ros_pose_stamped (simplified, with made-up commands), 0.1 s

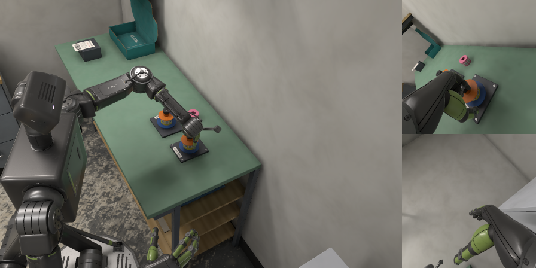R 418 -285 408, 33 94 3, 86 -32 40, 96, tips 15 -12 123, 21 106 124, 4 106 125, -13 107 122, -28 104 102. L 523 329 105, 0 0 -100, -4 -100 0, 30, tips 15 -15 124, 16 -76 125, 6 -43 74, -10 -40 66, -22 -39 59. Base. Camera 407 -768 1301, 9 69 -72, 100 -7 6
right_pose: {position: {x: 0.4182, y: -0.2852, z: 0.4080}, orientation: {x: -0.474, y: -0.508, z: -0.660, w: 0.286}}
right_gripper: {position: 0.0960}
right_thumb: {thumb_x: 0.0150, thumb_y: -0.0121, thumb_z: 0.1231}
right_index: {index_x: 0.0211, index_y: 0.1057, index_z: 0.1242}
right_middle: {middle_x: 0.0040, middle_y: 0.1064, middle_z: 0.1253}
right_ring: {ring_x: -0.0125, ring_y: 0.1068, ring_z: 0.1216}
right_little: {little_x: -0.0281, little_y: 0.1044, little_z: 0.1022}
left_pose: {position: {x: 0.5230, y: 0.3291, z: 0.1054}, orientation: {x: -1.000, y: 0.022, z: 0.000, w: 0.001}}
left_gripper: {position: 0.0296}
left_thumb: {thumb_x: 0.0146, thumb_y: -0.0154, thumb_z: 0.1241}
left_index: {index_x: 0.0164, index_y: -0.0765, index_z: 0.1254}
left_middle: {middle_x: 0.0065, middle_y: -0.0435, middle_z: 0.0742}
left_ring: {ring_x: -0.0102, ring_y: -0.0402, ring_z: 0.0657}
left_little: {little_x: -0.0217, little_y: -0.0395, little_z: 0.0593}
base: {forward: 0.0000, left: 0.0000, turn_left: 0.000}

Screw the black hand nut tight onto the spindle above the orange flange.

right_pose: {position: {x: 0.4175, y: -0.2855, z: 0.4081}, orientation: {x: -0.474, y: -0.508, z: -0.660, w: 0.286}}
right_thumb: {thumb_x: 0.0149, thumb_y: -0.0120, thumb_z: 0.1231}
right_index: {index_x: 0.0211, index_y: 0.1056, index_z: 0.1243}
right_middle: {middle_x: 0.0039, middle_y: 0.1063, middle_z: 0.1253}
right_ring: {ring_x: -0.0126, ring_y: 0.1067, ring_z: 0.1216}
right_little: {little_x: -0.0282, little_y: 0.1043, little_z: 0.1022}
left_pose: {position: {x: 0.5046, y: 0.3162, z: 0.1046}, orientation: {x: -1.000, y: 0.020, z: 0.002, w: 0.001}}
left_gripper: {position: 0.0277}
left_index: {index_x: 0.0150, index_y: -0.0727, index_z: 0.1246}
left_middle: {middle_x: 0.0066, middle_y: -0.0437, middle_z: 0.0737}
left_little: {little_x: -0.0217, little_y: -0.0396, little_z: 0.0593}
base: {forward: -0.0001, left: 0.0002, turn_left: 0.001}
